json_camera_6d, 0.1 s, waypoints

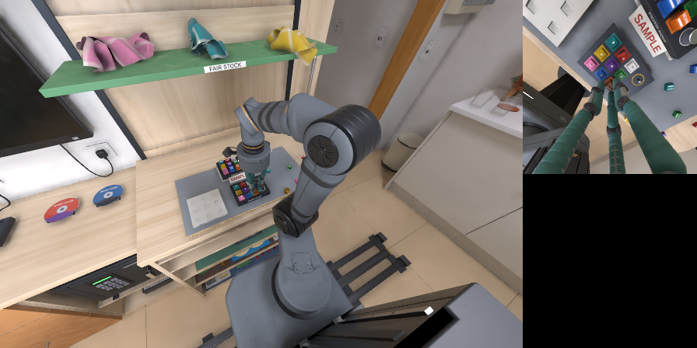R -24 56 657, 0 67 74, -45 -66 60, 19. Base. Head -24 48. Camera 581, 0 -67 -74
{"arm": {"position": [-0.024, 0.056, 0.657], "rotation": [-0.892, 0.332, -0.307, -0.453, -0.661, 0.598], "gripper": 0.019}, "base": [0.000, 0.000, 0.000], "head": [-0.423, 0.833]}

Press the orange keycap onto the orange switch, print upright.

{"arm": {"position": [-0.024, 0.057, 0.657], "rotation": [-0.895, 0.328, -0.302, -0.446, -0.664, 0.601], "gripper": 0.030}, "base": [0.000, 0.000, 0.000], "head": [-0.420, 0.834]}
